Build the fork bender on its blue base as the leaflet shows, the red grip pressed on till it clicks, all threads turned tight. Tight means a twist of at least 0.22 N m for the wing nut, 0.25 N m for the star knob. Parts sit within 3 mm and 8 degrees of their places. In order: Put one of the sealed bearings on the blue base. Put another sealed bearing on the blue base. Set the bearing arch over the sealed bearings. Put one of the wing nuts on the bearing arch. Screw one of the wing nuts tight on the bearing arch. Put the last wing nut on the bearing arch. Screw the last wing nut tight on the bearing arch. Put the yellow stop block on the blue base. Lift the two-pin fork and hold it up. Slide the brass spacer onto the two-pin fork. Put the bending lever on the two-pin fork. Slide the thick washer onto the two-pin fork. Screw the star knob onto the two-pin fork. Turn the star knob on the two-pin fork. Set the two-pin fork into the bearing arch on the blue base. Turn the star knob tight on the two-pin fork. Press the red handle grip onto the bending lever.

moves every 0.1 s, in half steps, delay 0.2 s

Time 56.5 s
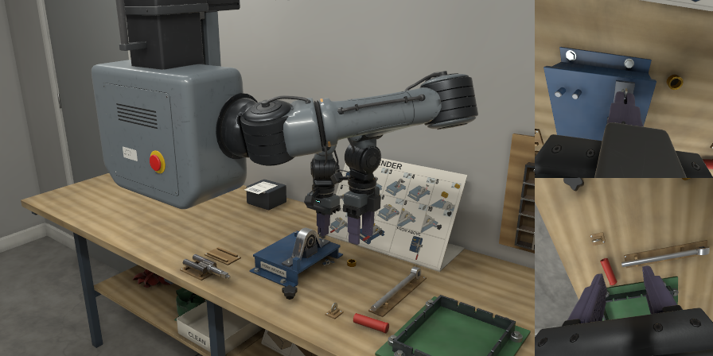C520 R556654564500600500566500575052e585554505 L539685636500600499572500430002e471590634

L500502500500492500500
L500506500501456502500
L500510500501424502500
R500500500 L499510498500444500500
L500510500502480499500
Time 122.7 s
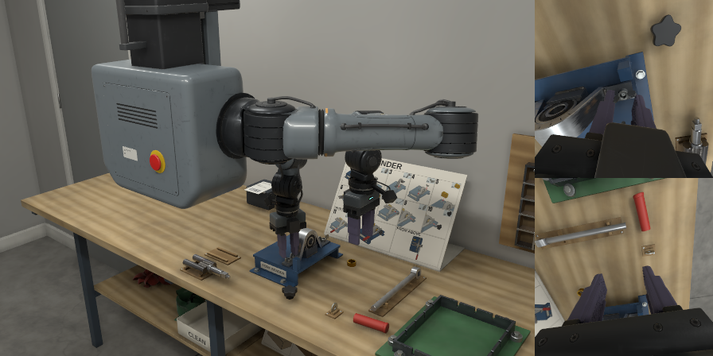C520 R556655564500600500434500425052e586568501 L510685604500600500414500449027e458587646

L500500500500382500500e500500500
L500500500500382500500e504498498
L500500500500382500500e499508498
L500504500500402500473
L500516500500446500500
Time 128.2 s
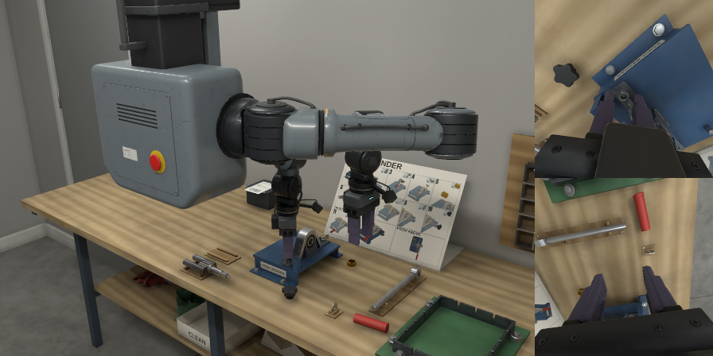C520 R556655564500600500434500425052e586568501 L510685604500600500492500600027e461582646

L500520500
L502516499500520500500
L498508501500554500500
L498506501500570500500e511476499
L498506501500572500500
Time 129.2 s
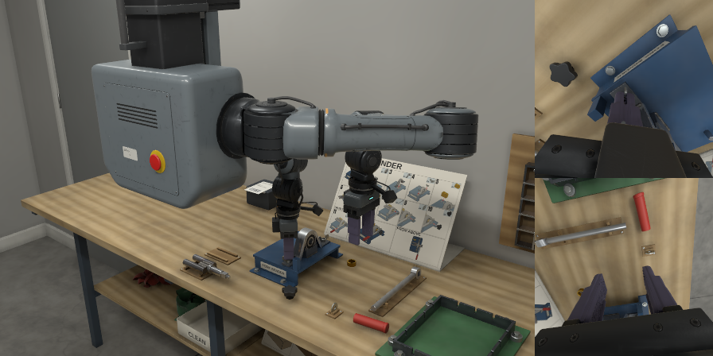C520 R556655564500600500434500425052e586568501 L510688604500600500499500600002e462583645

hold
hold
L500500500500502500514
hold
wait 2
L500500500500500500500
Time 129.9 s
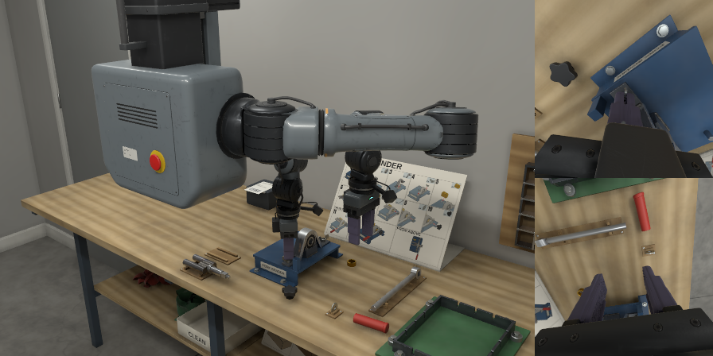C520 R556655564500600500434500425052e586568501 L510688604500600500498500600008e462583645

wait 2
L498476501499506498500
L497450504497508495526
L499434512487514484500
L497430520477520474500
L489438535475524466500
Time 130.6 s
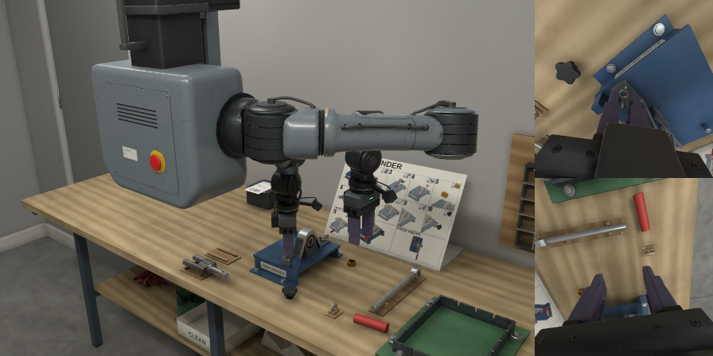C520 R556655564500600500434500425052e586568501 L510682604502600499502501600016e460579648

L483458550476526463500
L480488560478524462500
L477514564478524462500
L476530565478524459500
L478534566480522458500
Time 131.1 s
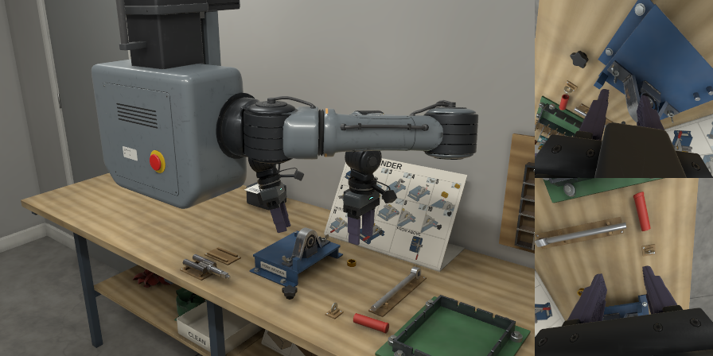C520 R556655564500600500434500425052e586568501 L507669615529593475526517595042e427575664

L477534567482520458500
L477534567483518455500
L476534565485516454500
L476532565486514453500
L477536564488514452500
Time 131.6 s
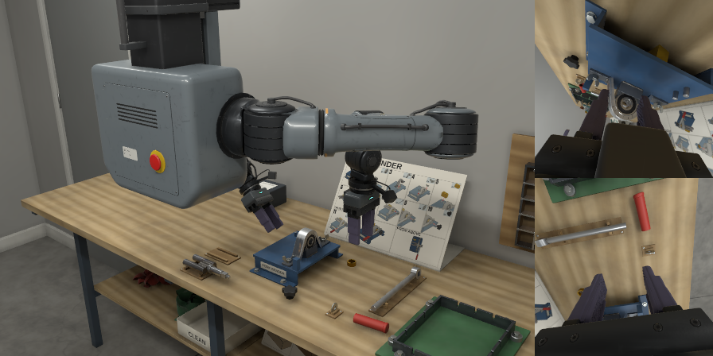C520 R556655564500600500434500425052e586568501 L501678633554569452552517583042e401584663

L480542556489512454500
L492546532492508468500
L505550504496504484500
L518550488498500492500
L520548482
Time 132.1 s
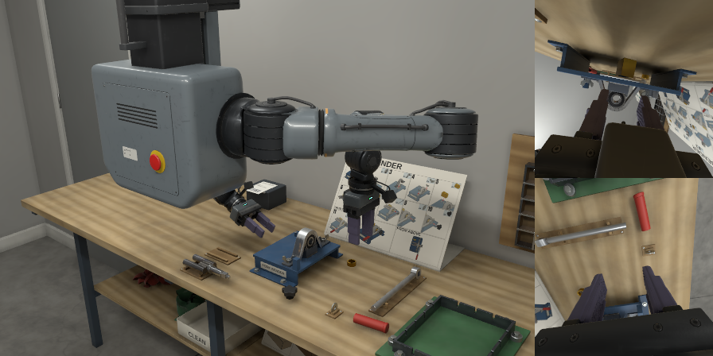C520 R556655564500600500434500425052e586568501 L495689648569539439566501575042e402600658

L513528486
hold
hold
hold
L516508487
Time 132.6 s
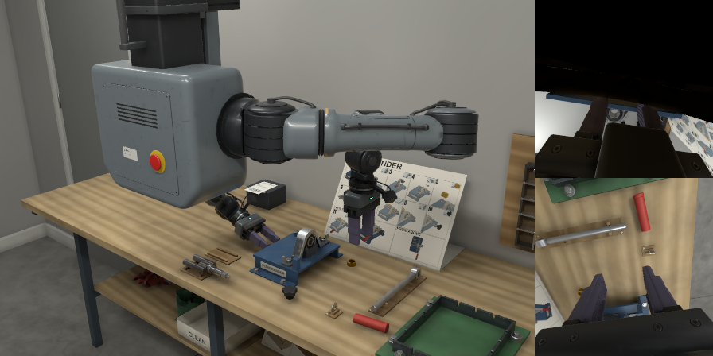C520 R556655564500600500434500425052e586568501 L499698645570535438566500575042e408608654

L530514475
L531514472
L523512479
L517510484
L514506488
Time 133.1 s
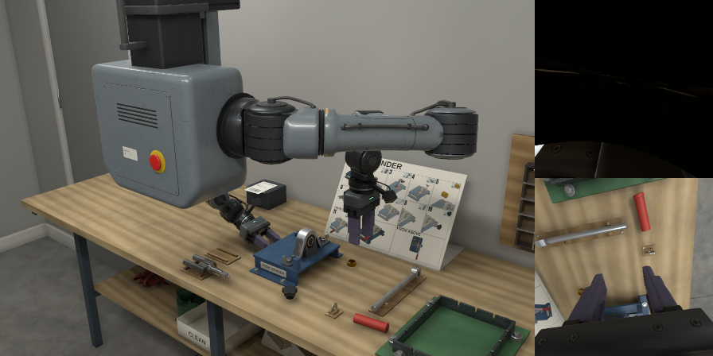C520 R557655564500600500434500425052e586568501 L504700641570536438566500575042e411611653

L510504493
hold
hold
L498500501501500502478
hold
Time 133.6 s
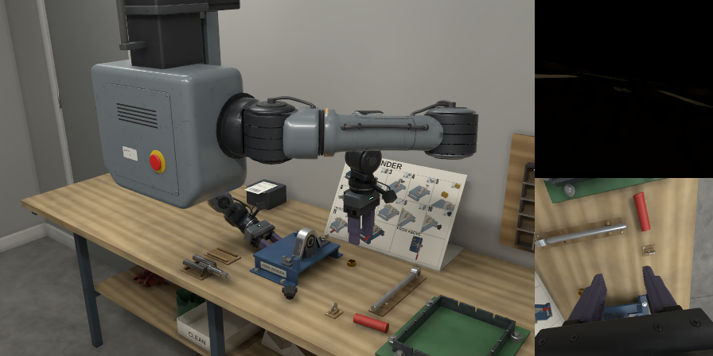C520 R556655564500600500434500425052e586568501 L507701638570536438566500575042e414612651

hold
hold
hold
hold
hold
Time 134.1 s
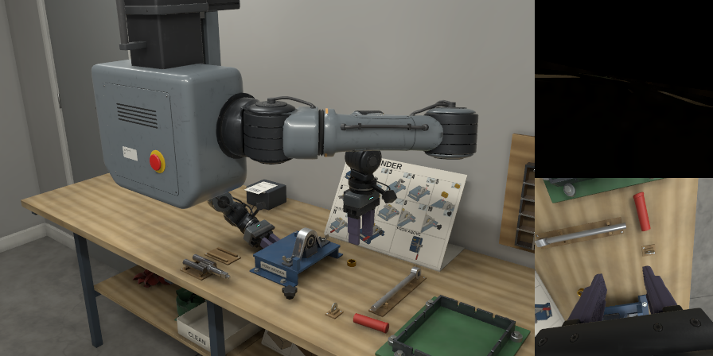C520 R556655564500600500434500425052e586568501 L506701638570536439566500575025e413612652

L501500502500500500494
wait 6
L492500506
L482500517
L471500527
L466500529
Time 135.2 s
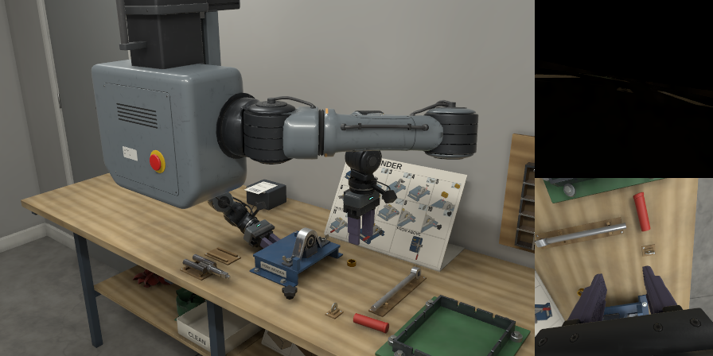C520 R556655564500600500434500425052e586568501 L506701639570536439566500575025e413612652

L463500533
L460500535
L460500535
L463500533500500500520
L479498520
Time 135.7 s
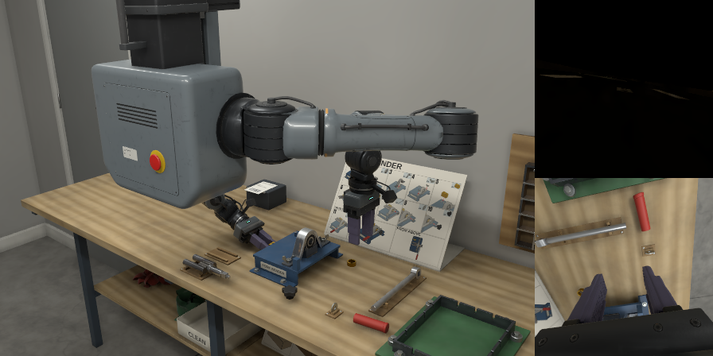C520 R556655564500600500434500425052e586568501 L497701647570536439566500575025e409611653

L494498506
hold
hold
hold
hold
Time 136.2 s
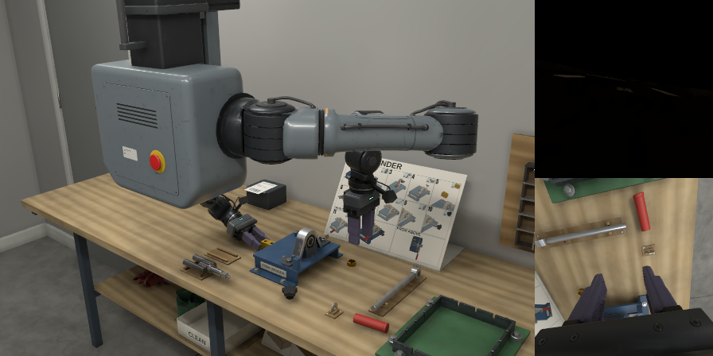C520 R556655564500600500434500425052e586568501 L492701651570536438566500575039e407610653

L500502500
hold
L500500500
hold
L500496500
L497476504
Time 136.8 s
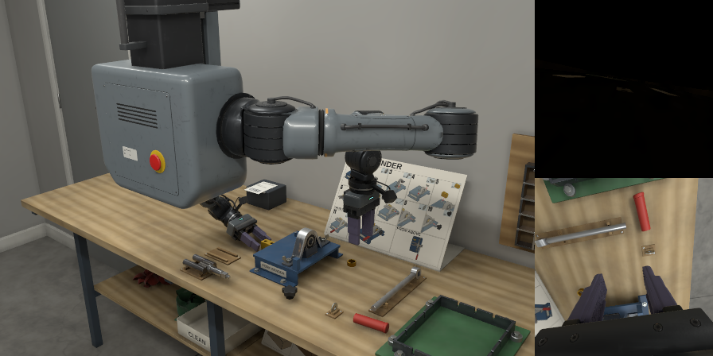C520 R556655564500600500434500425052e586568501 L491701651570536439566500575045e407610653

L496456505501500502500
L496458505511500512500
L498474501522500525500
L502484499526500532500
L503488496527500533500
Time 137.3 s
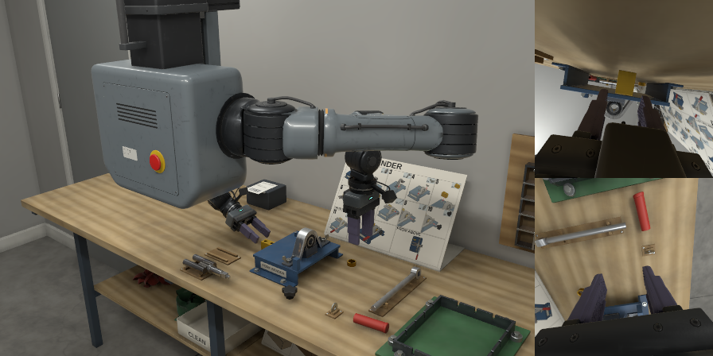C520 R556655564500600500434500425052e586568501 L491694652568544441566500575045e403602657

L503488496529502532500
L503488496529502532500
L504488495529500534500
L506490494529500534500
L508490494529500532500
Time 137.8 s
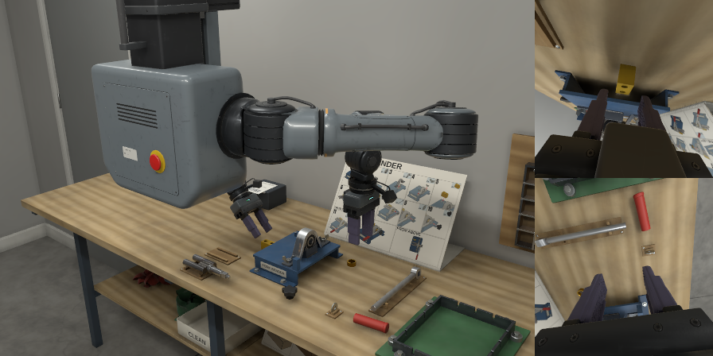C520 R556655564500600500434500425052e586568501 L492690651549576457566500575045e404584664

L510492493529500532500e567462503
L508494494529502532500
L508492494529502532500
L507492492529500534500
L510494490529500532500e588496478
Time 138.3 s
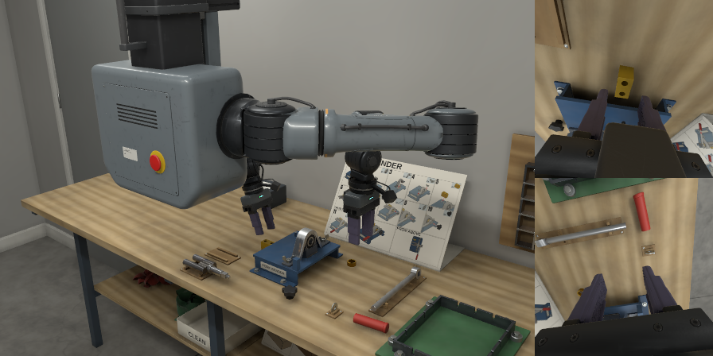C520 R556655564500600500434500425052e586568501 L493688650522596481566500575045e419573665

L510508490519500524500e566514479
L505520493512500514500e545520483
L501518497506500508500
hold
hold
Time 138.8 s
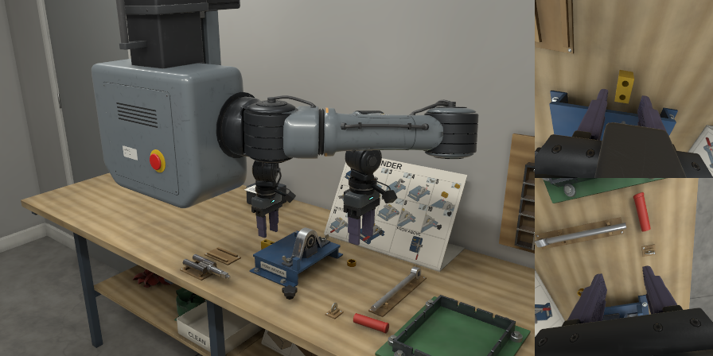C520 R556655564500600500434500425052e586568501 L495689648500600500566500575045e438573661

hold
L498528501500498500500
L500556500
L499558498e506548490
L502542499499500498500e494544494
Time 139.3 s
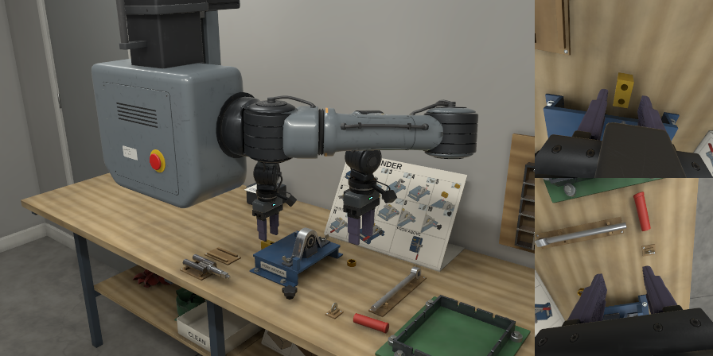C520 R556655564500600500434500425052e586568501 L495694648499600500566500575045e440575660

L498524501
hold
L500500500
L502500499500500500468
hold
hold
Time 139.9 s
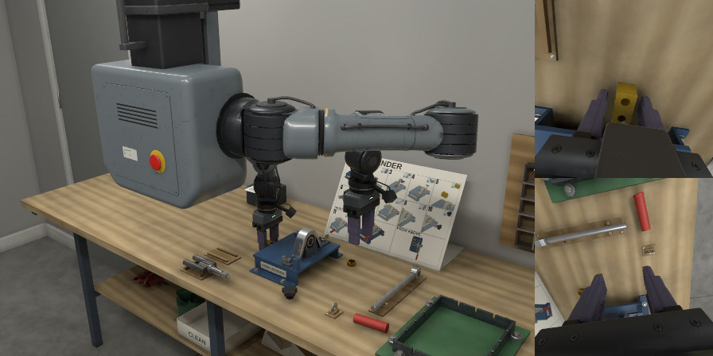C520 R556655564500600500434500425052e586568501 L495702648500600500566500575045e440584658

hold
hold
hold
hold
hold
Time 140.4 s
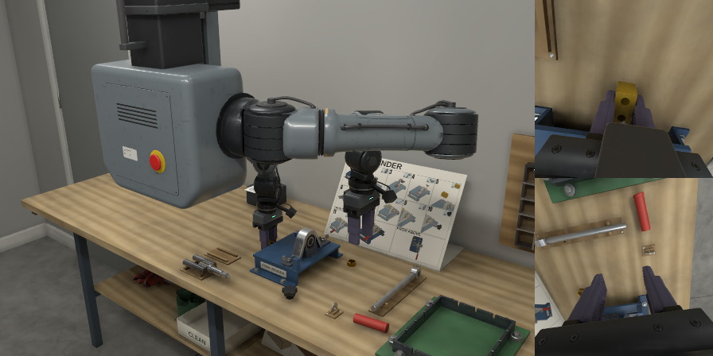C520 R556655564500600500434500425052e586568501 L495702648500600500566500575025e440584658

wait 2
L500476500
L500450500
L506428503
L514418501
L547424500
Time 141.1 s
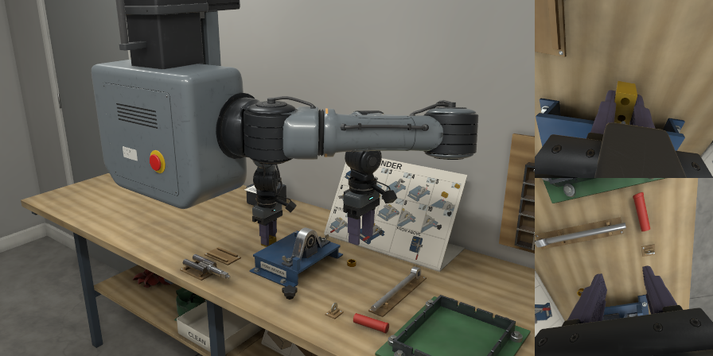C520 R556655564500600500434500425052e586568501 L495695648500600500566500575025e439580659

L580442501
L597464498
L591484497
L564512498
L537530501
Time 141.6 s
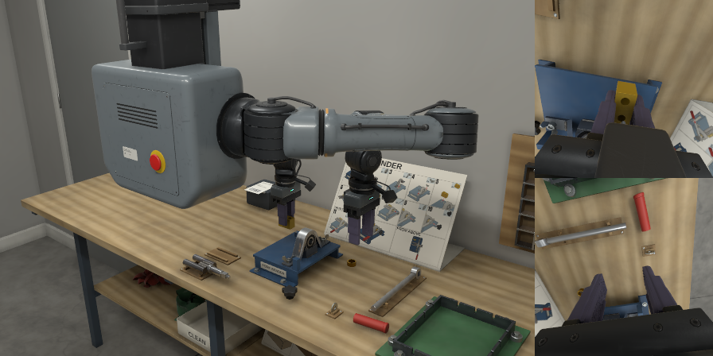C520 R557655564500600500434500425052e586568501 L513680648500600500566500575025e448572656

L514524501
hold
hold
hold
L502506499
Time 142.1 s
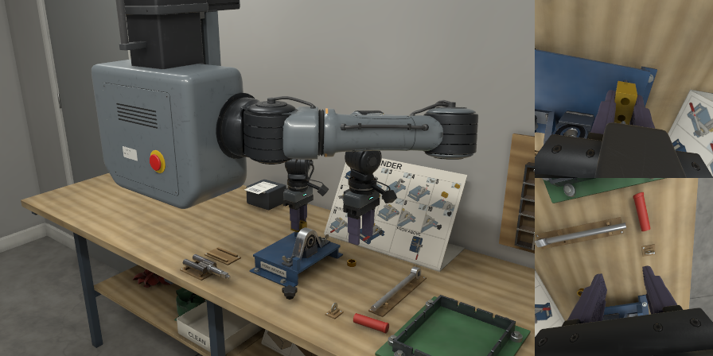C520 R556655564500600500434500425052e586568501 L520684648500600500566500575025e457576650

L502512499
L500514500
L501512502
L500506500500502500500
hold
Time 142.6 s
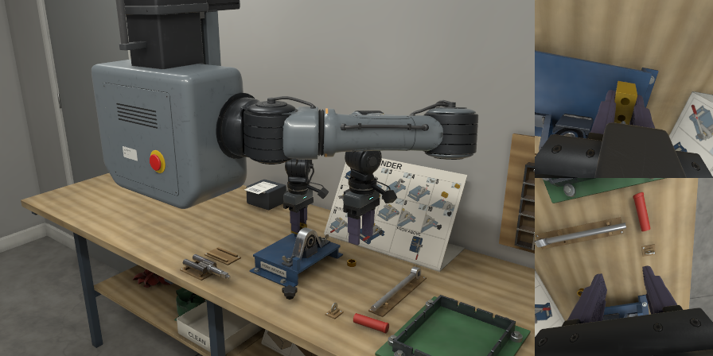C520 R556655564500600500434500425052e586568501 L520687648500600500566500576025e457577650

L500498500
hold
L500500500
L500504500
L500508500
L500510500
L500510500
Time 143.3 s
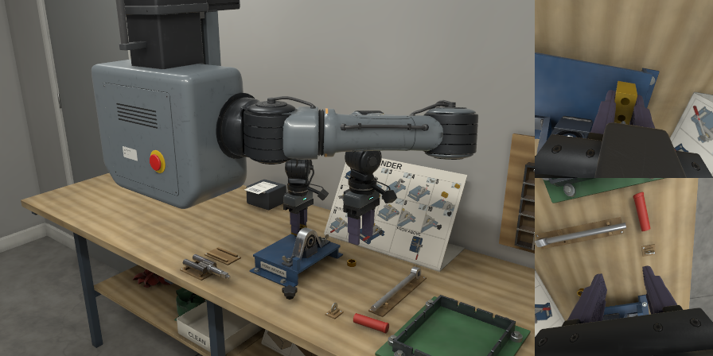C520 R556655564500600500434500425052e586568501 L520688648500600500566500575025e458578649

L500506500
L500502500
hold
hold
L500500500500500500512
hold
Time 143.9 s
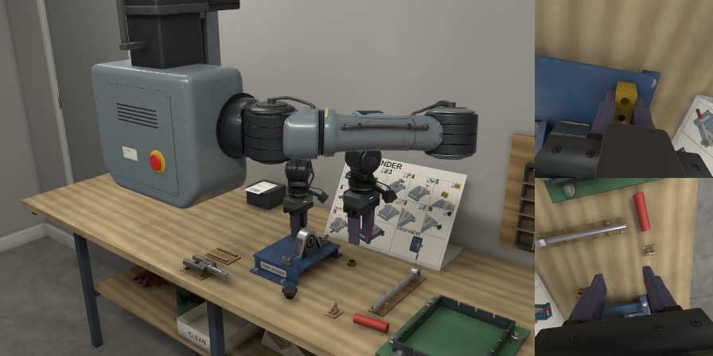C520 R556655564500600500434500425052e586568501 L520690648500600500566500575025e458580649

hold
hold
hold
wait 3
L498476501
L495452498500494500540
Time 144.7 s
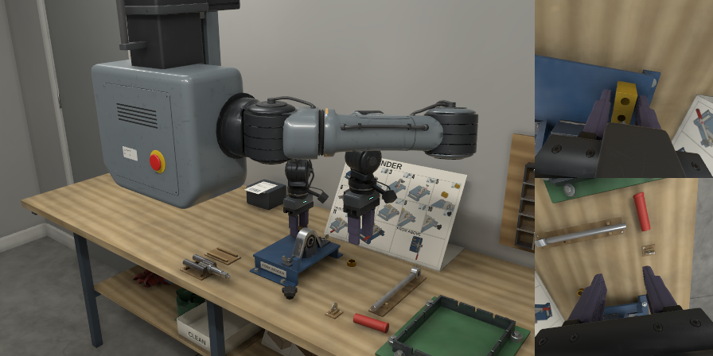C520 R556655564500600500434500425052e586568501 L520690648500600500566500575037e458580649

L477450492497472499540
L460464480494450497540
L450480479493438495540
L449492477493434495540
L447500476492432498528
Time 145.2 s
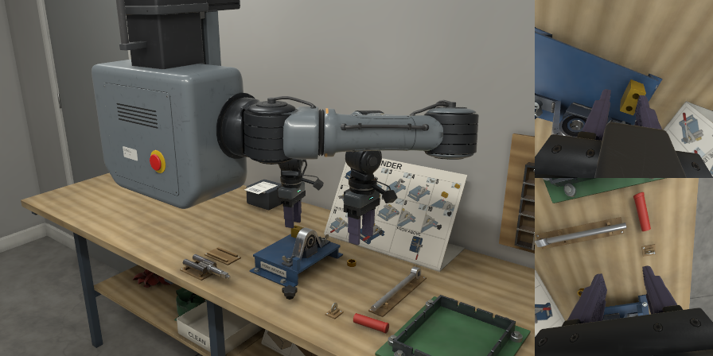C520 R556655564500600500434500425052e586568501 L514680645502600498544501590045e450575655

L444502475490434498500
L444504475490434498500
L447504476488434499500
L449506477488434499500e436514511
L447506476488434499500
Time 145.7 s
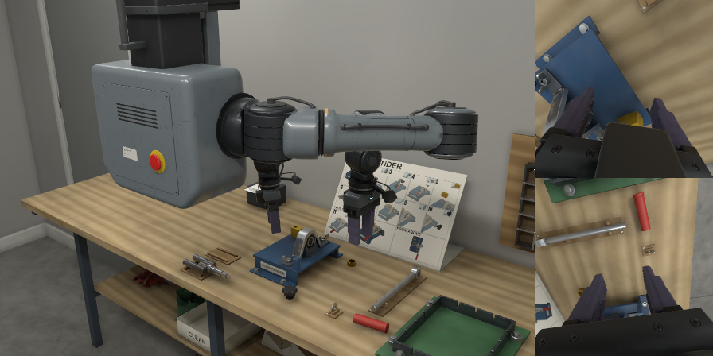C520 R556655564500600500434500425052e586568501 L499680638508599493482508598080e431580662

L444506475487434500500
L444506475485434501500
L447506476485434501500
L447506476484434504500
L444504475484436504500
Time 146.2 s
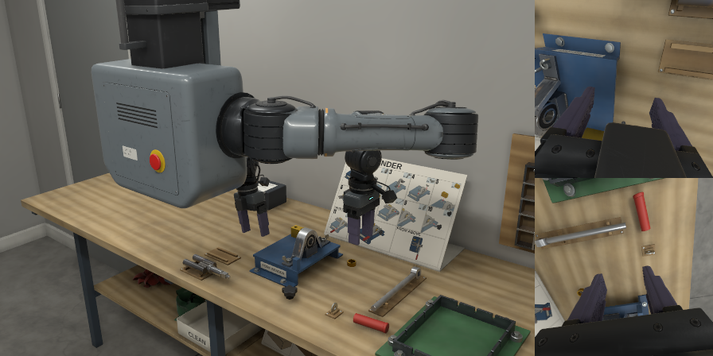C520 R556655564500600500434500425052e586568501 L484681632514598488428519567080e412585664

L445504477484436504500
L445506477482436505500e432500491
L446506475480436506500e433498488
L446504475480436506500e430500483
L447504476480436506500e431496480
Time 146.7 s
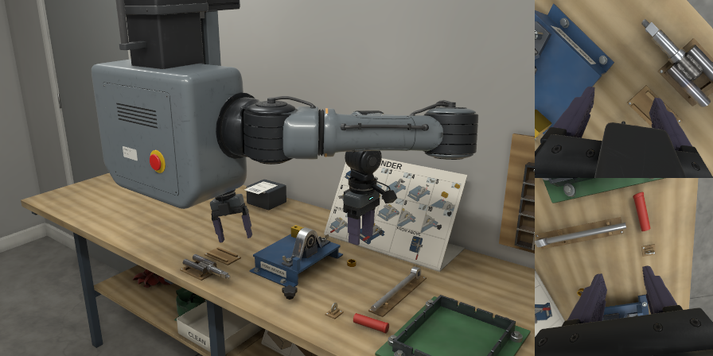C520 R556655564500600500434500425052e586568501 L469683625520597483403521509080e393587661

L445506477479438507500e432490479
L445506477479438507500
L449506477478438509500
L456508481478440509500
L462518484483454507500
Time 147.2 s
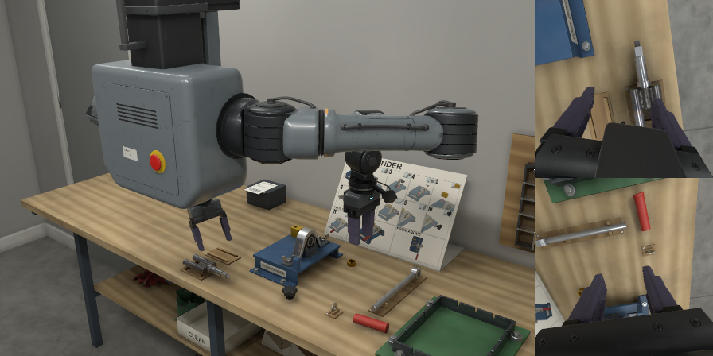C520 R556655564500600500434500425052e586568501 L454684619526594478415511448080e374586656

L468526487490472503500
L483518493496488500500
L495506498498498501500
hold
L502500499500500500500
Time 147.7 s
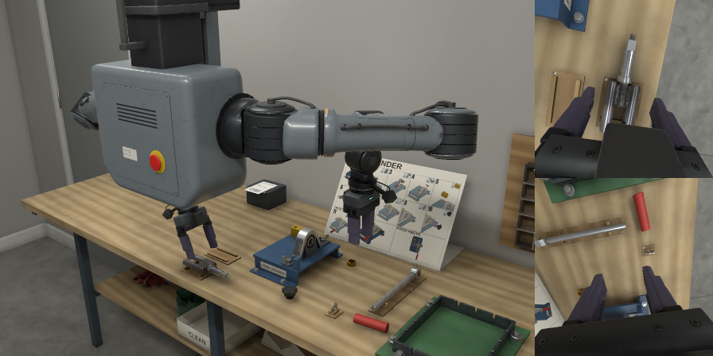C520 R556655564500600500434500425052e586568501 L446688615529593476435500424080e365585651

hold
L500504500
L500518500
L502534499500502500500
L502540499
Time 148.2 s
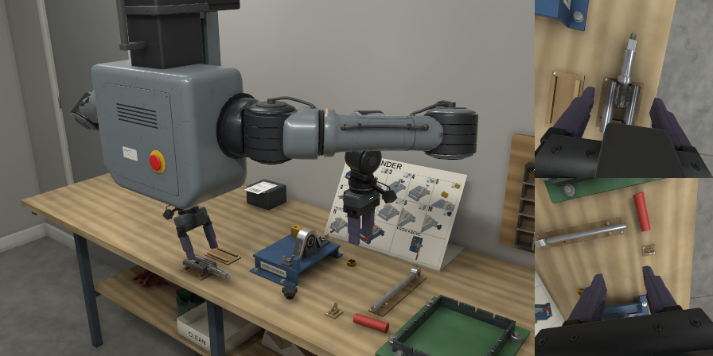C520 R556655564500600500434500425052e586568501 L446689615529593476435500424080e365585651

L500540500
L500538500
L500532500
L500520500
hold
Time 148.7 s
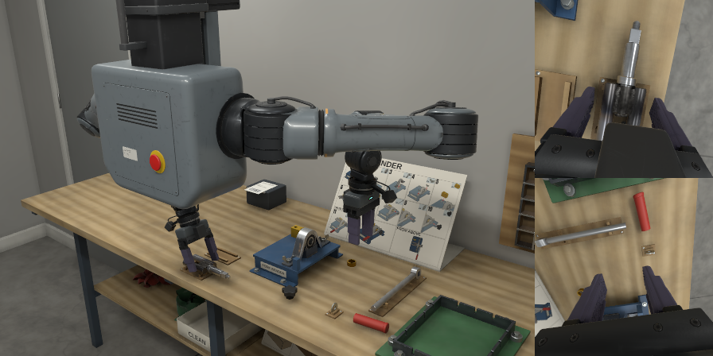C520 R556655564500600500434500425052e586568501 L447700615528593475434500425080e369590651

hold
L500498500500500500467
hold
L500500500
hold
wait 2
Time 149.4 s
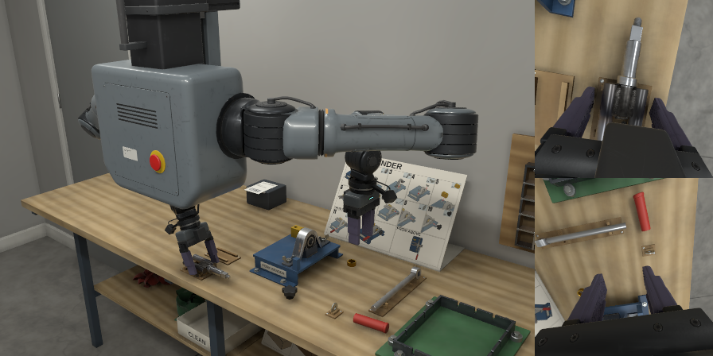C520 R556655564500600500434500425052e586568501 L447701615528593475434500425080e369592651

hold
hold
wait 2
L510478506
L526456515
L558450533e531486520
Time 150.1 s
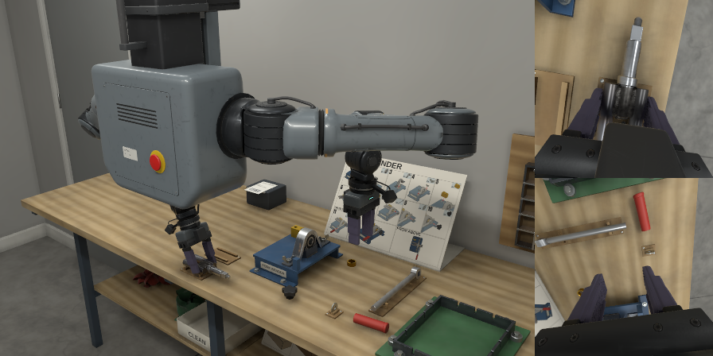C520 R556655564500600500434500425052e586568501 L447701615528593475434500425059e369592651

L580454544
L592460549
L591464547
L589466548
L588466551
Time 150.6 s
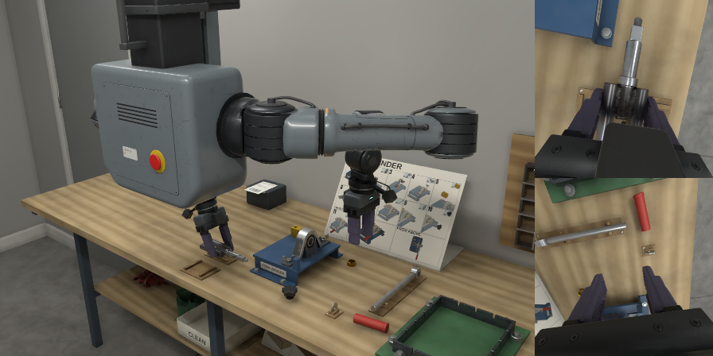C520 R556655564500600500434500425052e586568501 L462691624528593475434500425059e379590656

L588464551e573494518
L587466549e574492515
L583470544e569492511
L573478536e565496506
L558498519e555504500
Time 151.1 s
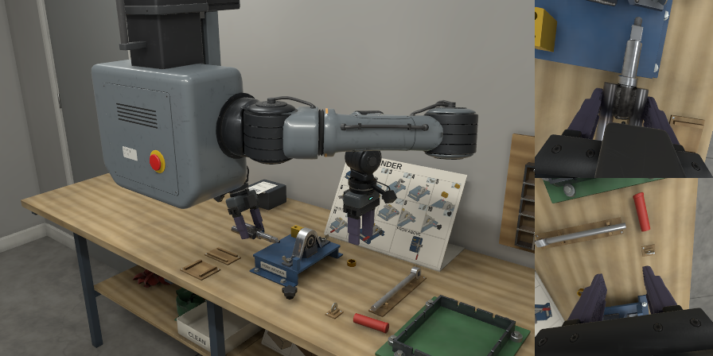C520 R556655564500600500434500425052e586568501 L486683637528593475434500425059e399590662

L543516504e543514495
L521516498e523510497
L506504499e506502499
Le498498501
hold
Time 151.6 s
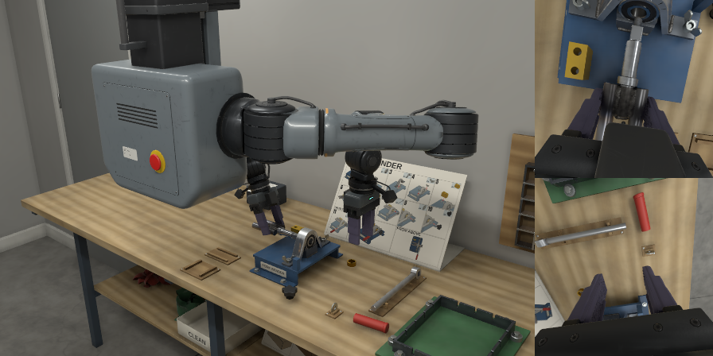C520 R557655564500600500434500425052e586568501 L500684641528593475434500425059e412592662

L502496499
L511494492499500498500
L523494483
L525496480
L524496481
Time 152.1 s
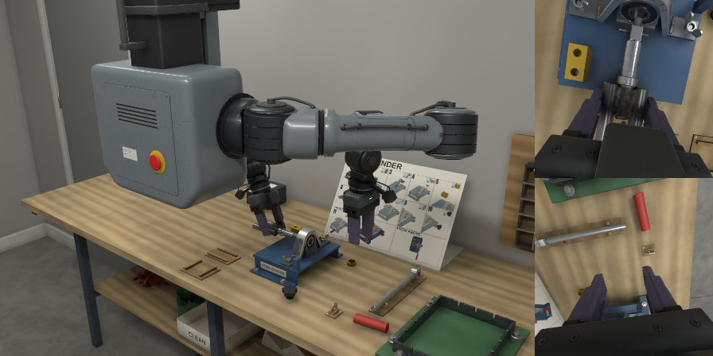C520 R556655564500600500434500425052e586568501 L501684640528593475434500425059e413592662

L520496482
L519496485
L511494492
L504494498
hold
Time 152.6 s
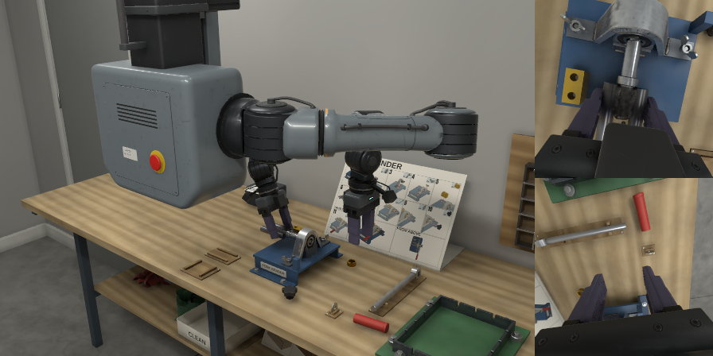C520 R556655564500600500434500425052e586568501 L507684635528593475434500425059e419594660

hold
L513496491
L525496480
L528494476
L524494481
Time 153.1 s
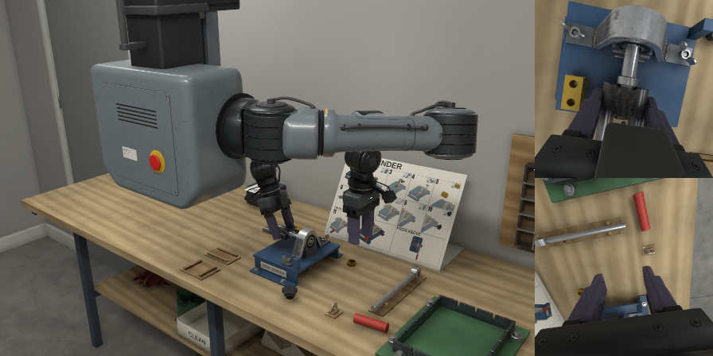C520 R556655564500600500434500425052e586568501 L509684633528593475434500425059e420594660

L518494483
L516494487
L510494493
hold
hold
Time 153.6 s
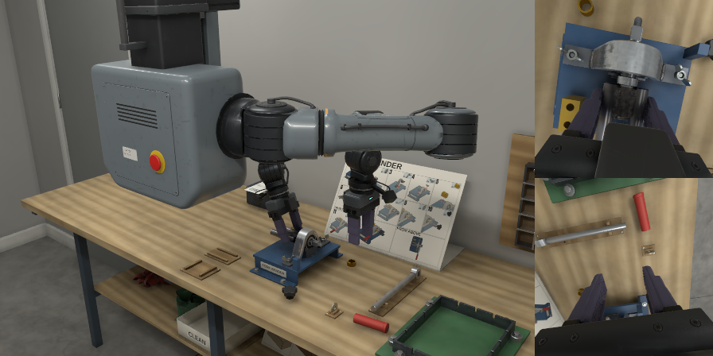C520 R556655564500600500434500425052e586568501 L515684628528593476434500425059e426596658

R501514522500500500496e500490525
R501530549e498480560
R502542572500502500500e492478583
R503548582e486486593
R504552588500502500500
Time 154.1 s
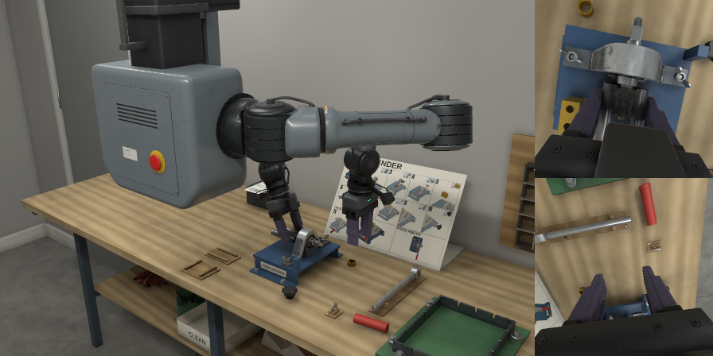C520 R556659571500600500434500425052e586566507 L515684628528593476434500425059e427596658

R502554589500502500500
R502554589502502499500
R502554589502502499500
R501554588502502499500
R501554588502502499500
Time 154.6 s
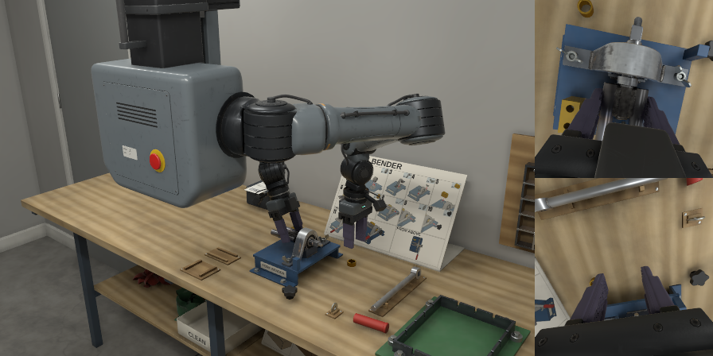C520 R557674595500600500432500426048e580570532 L515684628528593476434500425059e427596658

R503554587500502500500
R503554582500502500500
R502556563502502499500
R502554538
R501534515
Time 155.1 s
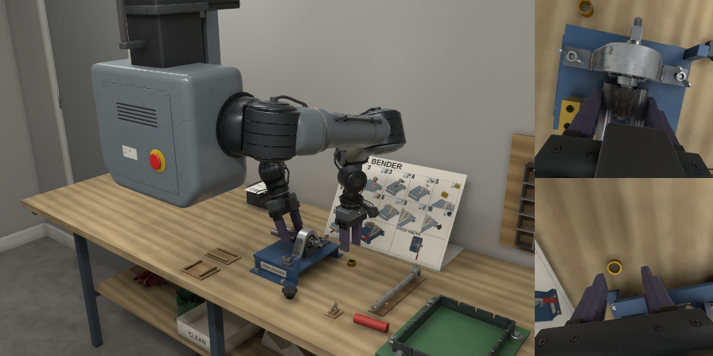C520 R558689618500600499431499428048e565581554 L515684628528593476434500425059e427596658

R500510504
hold
hold
R503506501500472500500
R504514500500444500500
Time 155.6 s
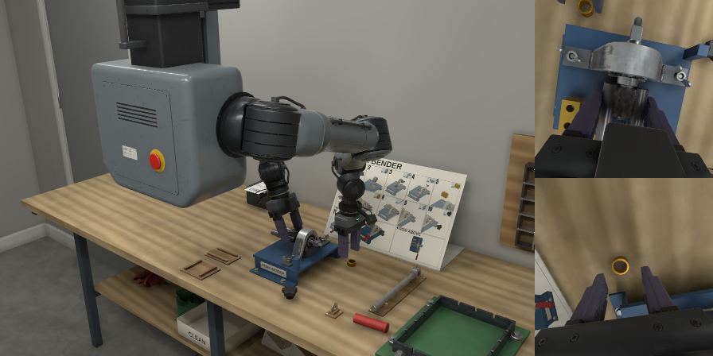C520 R558695621500600500431500428048e558587559 L515684628528593476434500425059e427596658

R506516499500434500500
R506516499500434500500
R504516500500434500500
R504516500500438500500
R504524500500460500500
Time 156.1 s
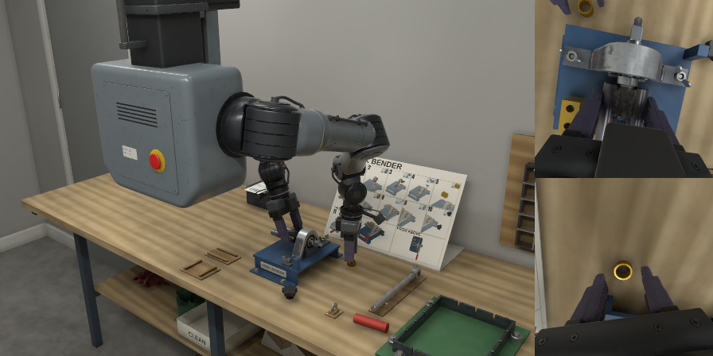C520 R559699621500600500476500403048e556586561 L515684628528593476434500425059e427596658

R503532501500484500467
R500524500
hold
R503500501502500499500
hold
